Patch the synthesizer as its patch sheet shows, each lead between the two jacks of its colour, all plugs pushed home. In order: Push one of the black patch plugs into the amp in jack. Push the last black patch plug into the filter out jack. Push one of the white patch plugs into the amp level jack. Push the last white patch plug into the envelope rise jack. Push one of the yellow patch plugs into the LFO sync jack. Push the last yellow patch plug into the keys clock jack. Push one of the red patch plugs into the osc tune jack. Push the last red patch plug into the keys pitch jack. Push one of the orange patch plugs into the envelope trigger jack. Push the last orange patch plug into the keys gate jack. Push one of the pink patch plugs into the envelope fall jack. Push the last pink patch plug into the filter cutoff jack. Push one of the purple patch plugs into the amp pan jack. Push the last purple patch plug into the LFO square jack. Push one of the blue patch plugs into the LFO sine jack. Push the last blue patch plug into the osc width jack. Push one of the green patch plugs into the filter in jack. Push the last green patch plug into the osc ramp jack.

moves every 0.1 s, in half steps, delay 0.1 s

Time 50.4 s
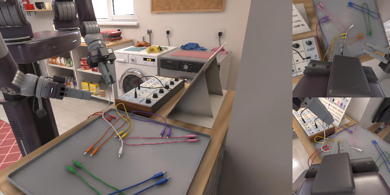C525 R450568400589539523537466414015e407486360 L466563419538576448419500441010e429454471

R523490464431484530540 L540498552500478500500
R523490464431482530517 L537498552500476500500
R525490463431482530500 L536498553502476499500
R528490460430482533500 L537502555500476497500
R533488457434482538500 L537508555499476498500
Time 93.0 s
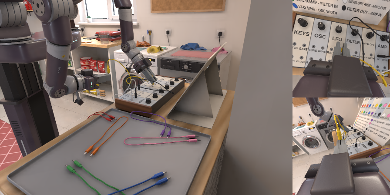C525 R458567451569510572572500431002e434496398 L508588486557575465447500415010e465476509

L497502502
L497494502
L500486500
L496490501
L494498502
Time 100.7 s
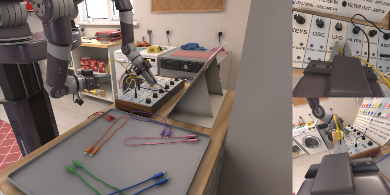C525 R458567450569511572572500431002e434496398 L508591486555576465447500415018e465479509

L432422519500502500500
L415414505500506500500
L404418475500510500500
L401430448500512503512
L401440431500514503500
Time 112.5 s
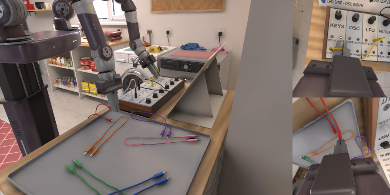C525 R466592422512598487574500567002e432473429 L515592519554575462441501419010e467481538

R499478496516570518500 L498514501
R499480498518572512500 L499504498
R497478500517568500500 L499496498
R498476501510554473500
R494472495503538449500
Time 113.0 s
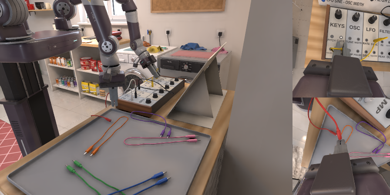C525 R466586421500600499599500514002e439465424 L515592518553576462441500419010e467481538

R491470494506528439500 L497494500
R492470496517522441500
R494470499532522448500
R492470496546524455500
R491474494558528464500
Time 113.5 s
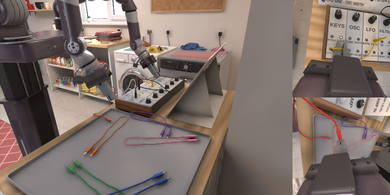C525 R465579420548588506587454485002e429459419 L515592518553576462441500419010e467481538

R488476494565528471500
R485480493569528475500
R483482490570526477500
R483486487572522480500
R482486486573520482500
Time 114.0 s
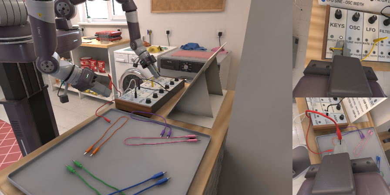C525 R462573418571561535566458438002e424468396 L515592518553576462441500419010e467480538

R481488484574514484500
R478490484574510484500
R476496480561508486500
R475502479539508492500
R481504484519506496500
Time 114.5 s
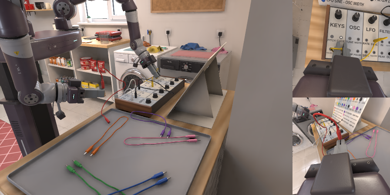C525 R458571414582526551555493417002e414488375 L515592518553576462441500419010e467480538

R490502493
hold
R497500500
hold
hold
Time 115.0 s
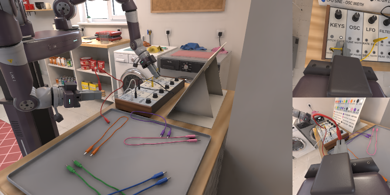C525 R456571412583521551552500415002e411492372 L515592518553576462441500419010e467480538

hold
hold
hold
L497494500
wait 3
L497504500
L497512500
L497514500
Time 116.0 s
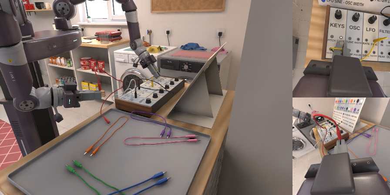C525 R455571412583521551552500415002e411492372 L515592518553576462441500419010e467480538

hold
L498508501
L500502500500500503510
L499500498500500503508
L499500498500500500500
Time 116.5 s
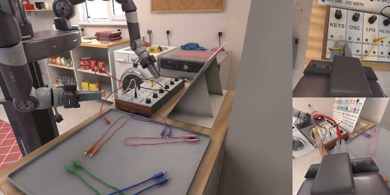C525 R456572411583521551552500415002e411492372 L515592518553576462441500419020e467481538

hold
hold
L497498502
L495496503
L482478513
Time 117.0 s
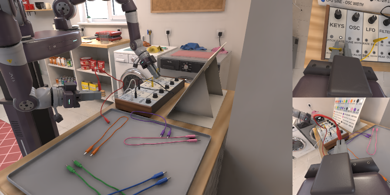C525 R455572412583521551552500415002e411492372 L515592518553576462441500419018e467481538

L468454521500500500504
L452438512500498500500
L443434492
L449448456500496500500
L459468421498494501500
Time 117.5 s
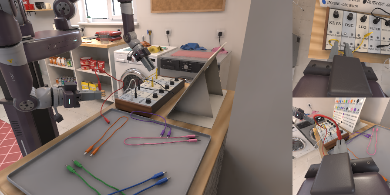C525 R455571412583521551552500415002e411492372 L505580519554576463443501418022e462469539

L465484402498494501500
L471490401498496501500
L484506406500496500500e502506410
L498520415e507522417
L510530441e512532445
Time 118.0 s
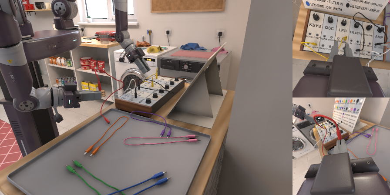C525 R456571411583521551552500415002e411492372 L499578495555576466447501415022e460464518

L516528471497500500500
L513516493
hold
hold
L498498501
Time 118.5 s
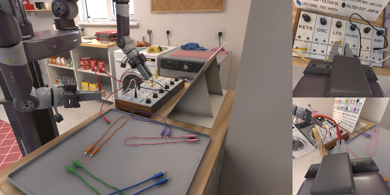C525 R456572412583521551552500415002e411492372 L501583489555576465447500415022e462470511

hold
hold
hold
hold
hold
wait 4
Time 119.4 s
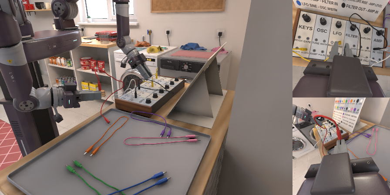C525 R455572411583521551552500415002e411492372 L501583489555576465447500415022e462470511

hold
hold
hold
L509512499500500500494
L520526493
L525534490
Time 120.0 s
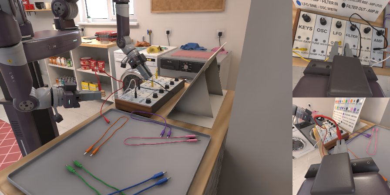C525 R455572411583521551552500415002e411492372 L502584489555576465447500415020e463471511

L521532488
L515526490
L510518493
L505508497
L500502500
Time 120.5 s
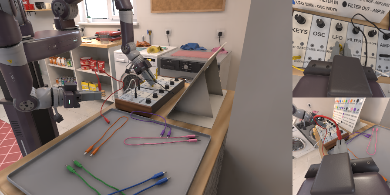C525 R456572411583521551552500415002e411492372 L508591486555576465447500415016e465479509

hold
L498500501500500500484
hold
hold
hold
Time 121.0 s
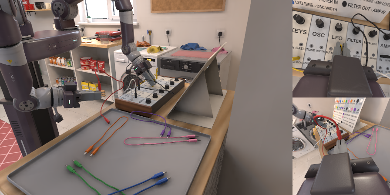C525 R455572411583521551552500415002e411492372 L508592486555576465447500415010e465479509

hold
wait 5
L498500501
L498506501
L497512502
L497514502
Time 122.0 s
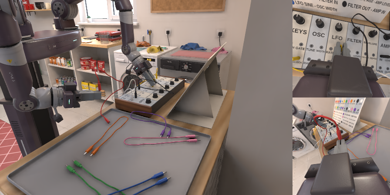C525 R455571411583521551552500415002e411492372 L508592486556576465447500415010e465479509

L497512502
L498504501
L498496501
L498494501
hold
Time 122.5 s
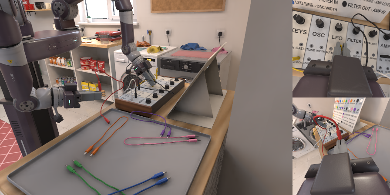C525 R456572411583521551552500415002e411492372 L508592486555576465447500415010e465479509

hold
hold
hold
hold
hold
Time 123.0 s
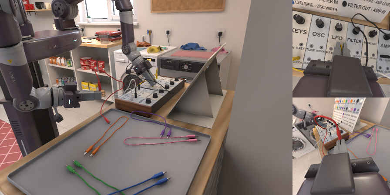C525 R456572411583521551552500415002e411492372 L508591486555576465447500415010e465479508

hold
hold
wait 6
L497504502
L497510502
L497512502
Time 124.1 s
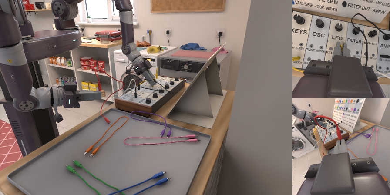C525 R455571411583521551552500415002e411492372 L508591486556576465447500415010e465479509

hold
L498506501
L498502501501500502510
L498500501501500502508
hold
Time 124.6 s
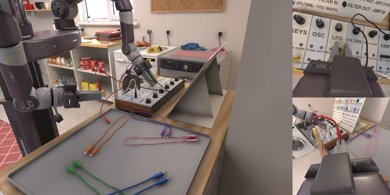C525 R456572411583521551552500415002e411492372 L508592486556576465447500415020e465479509

hold
L491494504
L476472515
L457446523
L435424512500506500500
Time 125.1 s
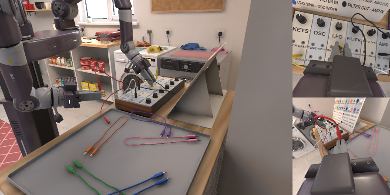C525 R456572411583521551552500415002e411492372 L505588487555576466447500415018e465477509

L421418490500510500500
L419430452500514500500
L423448417498518501500
L430462395498520501500
L432466389498520501500
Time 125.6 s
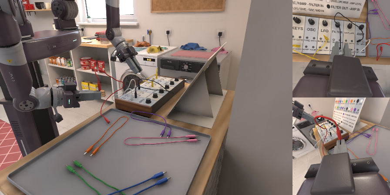C525 R455572411583521551552500415002e411492372 L486571477551576460438500421018e454459504

L431468390498522501500
L431466390500524500512
L431468390500524500500
L431468390500522503500
L431466390500522503500
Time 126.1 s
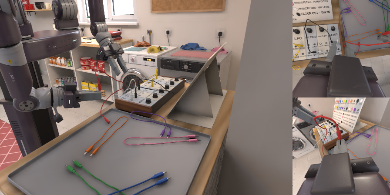C525 R455572411583521551552500415002e411492372 L470563449543576452425501434030e438451485

L432466389498520501500
L436470386498518501500
L441474390498516501500
L458482410498512501500
L476490436
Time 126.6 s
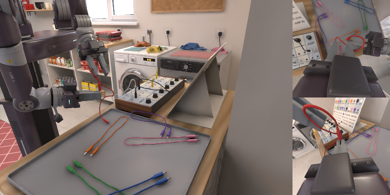C525 R455572411583521551552500415002e411492372 L454556420535577446416501446030e423447474

L489496468498504501500
L496496491
hold
hold
hold
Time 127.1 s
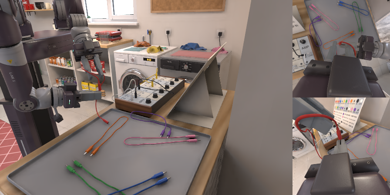C525 R456572411583521551552500415002e411492372 L453556414534576445415500448030e420448471

hold
hold
L499498506
hold
hold
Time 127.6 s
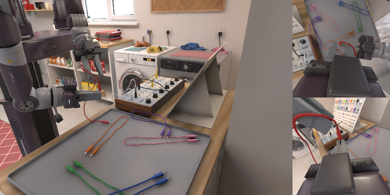C525 R455572411583521551552500415002e411492372 L453556414534576445415500448030e420448472

L498498501
hold
hold
hold
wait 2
L511524485500500500496
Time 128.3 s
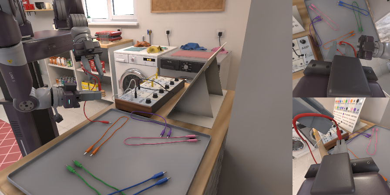C525 R455572411583521551552500415002e411492372 L453556414534576445415500448030e420448472

L524548468
L522546472
L511524485
L503506498
L500500503500500500475
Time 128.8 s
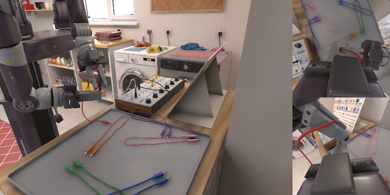C525 R456572411583521551552500415002e411492372 L457564408533577445415500448026e424456467

L498498504
hold
hold
R500498503500500500513
hold
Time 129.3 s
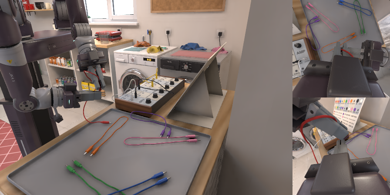C525 R455572411583521551552500415003e411492372 L457564409533577445415500448010e424456466

hold
hold
R494496499498504501500 L501498504
R478490486493516500500 L513496511
R461482476481526501500 L524494523
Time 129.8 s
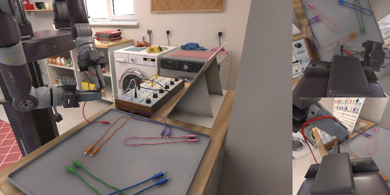C525 R455571411584521549551499414015e411492372 L457564409533577445415500448010e424456466

R466480480460524506500 L530494538499496498500
R483480487441512513500 L529498551499492498500
R502482496430498516500 L525502559500490500500
R513484501428486517500 L520504559500490500500
R517488503430480518500 L516506560500488500500
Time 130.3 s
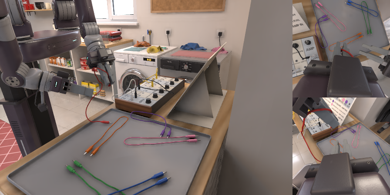C525 R450567406586544525543463417015e405476377 L464564420536577447417500444010e429455471

R515490504432476519540 L513506559499486498500
R515490504434472518540 L511506561500486500500
R515488504435470519529 L511506561502486499500
R516490506436468521500 L511506561502486499500
R519490506437466523500 L513508562499484498500
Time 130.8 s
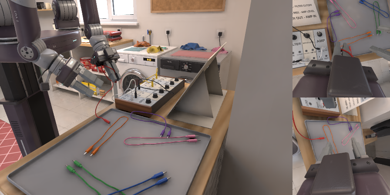C525 R455564407572568510566435463065e414457397 L468566435542576451424500435010e433454476

R521490505439464524500 L511506561499484498500
R522488504442464529500 L511506561500486500500
R526486506448462537500 L510506562500486500500
R529484509460464544500e498478538 L510508559500486500500e523504515
R524486510476470539500 L509506547502488499500
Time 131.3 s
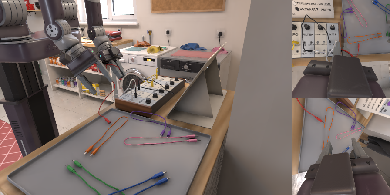C525 R461562408551586492585451520065e415446417 L471568450548576456434499425010e437455481

R516490508491476531500 L507504534502492499500
R511494505498478528500 L504502529499494498500
R510492503500478527500 L503500528499494498500
R510492503497478524500 L504502529500494500500
R512492503496474522500 L505504531
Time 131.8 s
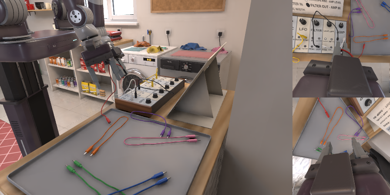C525 R465559410527596493588478542065e420442420 L473569459552576460439500421010e441456484

R512492503494470522500 L504502534500496500500
R512492506494468522500 L504502534500494500500
R511492505494470519500 L505502531500494500500
R512492503494474516500 L504502526
R510494503495482511500 L503502518502498499500
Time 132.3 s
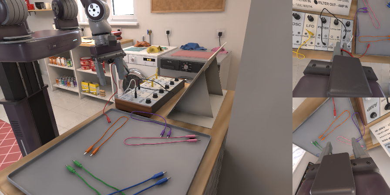C525 R468558411511599494578495563065e426442421 L475570466553576462442499419010e444457488

L499500508
R498498501
hold
hold
hold
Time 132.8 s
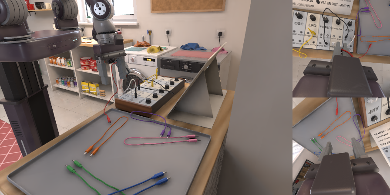C525 R470558411507599493573500569065e428443422 L475570468553576463443500418010e445457489

hold
hold
hold
R497498502
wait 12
R490530510499506498461e503524505 Le495502506
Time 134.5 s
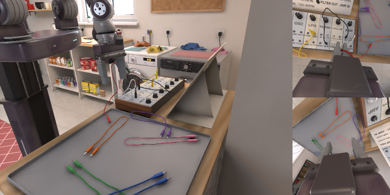C525 R470558411507599493573500569065e428442422 L476570468553576463443500418010e445457489

R480562517495514496500
R470588524494522495500
R468598528493528493500
R464608528494530495500
R463604527493528493500
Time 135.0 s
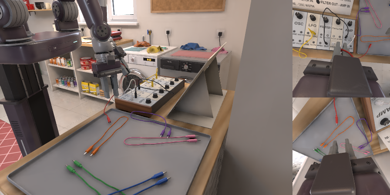C525 R465574415508599487582501558026e431455425 L475570468553576463443500418010e444457490

R471580521494520495500
R479554515495512496500
R489526508499506498500
hold
hold
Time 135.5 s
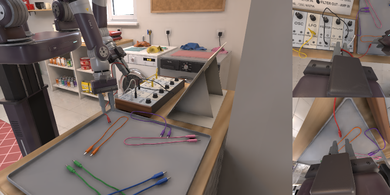C525 R459593419509598481590500544026e428472430 L475570468553576463443500418010e444457490

hold
hold
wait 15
R499516498499502498491
R499534498500506500500
R498540497500508500500
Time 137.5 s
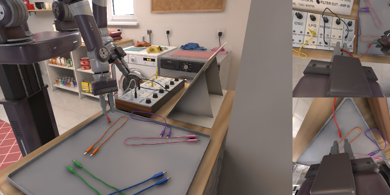C525 R459595419509598481590500543017e428473430 L475570468553576463443500418010e444457490

R499536496500506500500
R499532496
R501526494
R506516481
R511504470
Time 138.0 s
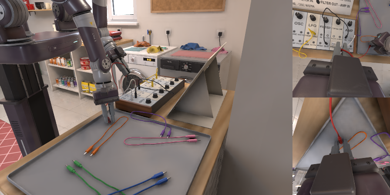C525 R460604418508598481592501540017e430483429 L476570468553576463443500418010e444457490

R509500479
hold
hold
hold
hold
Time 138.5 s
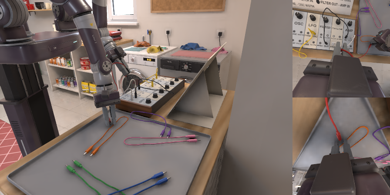C525 R461605413508598481592500540017e432484426 L475570468553576463443500418010e444457490

R498500501499500498483
hold
R498500501500500500500
R497500500
hold
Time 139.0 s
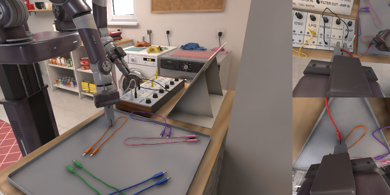C525 R462605413508598481592500540002e431484426 L475570468553576463443500418010e444457490

hold
hold
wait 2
Re516496498 Le498500501
hold
R499476506 L509498509
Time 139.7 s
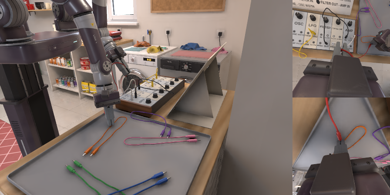C525 R462605413508598481592500540002e432483426 L476570468554576463443500418010e444457490

R499442513500496500500 L522496521
R501420519504508499500 L538494532
R499422523513530501500 L546494541
R502436523520550500500 L551494544
R502450520524562500500 L553492543
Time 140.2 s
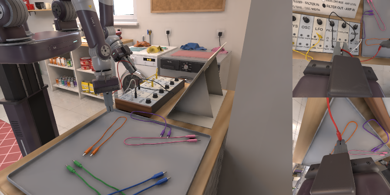C525 R461590417507599485596497528002e433470427 L484569475553576463442500418010e448456497

R504458522525568494500 L555492542
R501460526522570489500 L552492542
R501462529516554481500 L545492539
R499470530511532470500e477472512 L533494533e510500517
R501474532505516462500 L529494526e515502524
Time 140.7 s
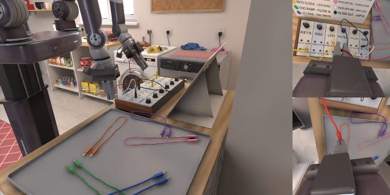C525 R463580423511599499597489477002e438456425 L497568484553576462442500418010e454456509

R499474533505510459500e479494512 L529494526e512502523
R504470544518508453500 L539492531
R508470559535508446500 L547494538
R507472569549510448500 L552494542
R505474568559510455500 L553494543
